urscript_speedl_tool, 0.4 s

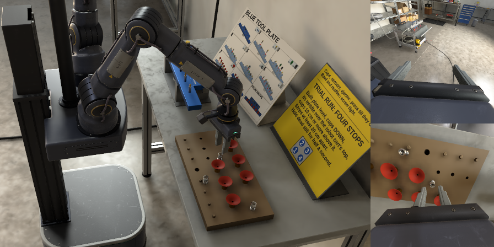R 178 1035 1083, -1 100 0, -48 -1 88, 30. L -633 805 1794, -75 41 -52, -57 0 82, 110. Base. Camera 1102, 4 66 75, 100 -6 0

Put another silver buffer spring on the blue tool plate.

speedl(in_tool([-0.003, 0.003, 0.005, 0.00, 0.00, 0.00]), a=5) # right
rq_move(185) # right
speedl(in_tool([0.000, 0.000, 0.000, 0.00, 0.00, 0.00]), a=5) # left
rq_move(0) # left
set_base([0.000, 0.000, 0.000])
